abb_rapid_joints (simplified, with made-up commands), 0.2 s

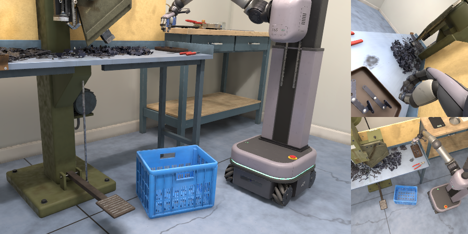R joints 142 42 -74 68 -106 72 74, 324 -633 886, 10 0 -100, 99 -1 10, 16, tips 13 25 105, 20 54 105, 5 54 105, -9 34 56. Torso joints 632. Camera 1643 817 903, -68 -68 -28, -72 69 4
MoveAbsJ [142.4,41.8,-73.7,68.2,-105.7,71.5,73.8], v10, fine, tool0;
g_MoveTo 16.5;
Set_thumb [12.7,24.9,104.5];
Set_index [19.8,54.2,105.0];
Set_middle [5.1,53.8,105.0];
Set_ring [-8.6,33.5,55.7];
Set_torso [632.0];

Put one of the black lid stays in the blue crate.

MoveAbsJ [140.5,47.2,-72.5,60.3,-105.6,72.6,75.8], v200, fine, tool0;
g_MoveTo 16.7;
Set_thumb [12.6,24.8,104.9];
Set_index [19.8,54.5,105.1];
Set_middle [5.1,54.1,104.9];
Set_ring [-8.6,33.5,55.8];
